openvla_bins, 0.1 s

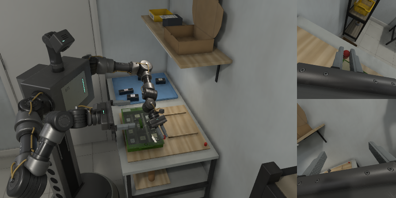R -78 61 982, 97 -8 24, 21 74 -64, 110. L 94 224 1430, 44 87 -23, -84 31 -45, 16. Base. Camera 1919, 0 -84 -55

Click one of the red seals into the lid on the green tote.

128 128 128 128 128 128 255 109 131 128 128 138 135 18 128 128 128
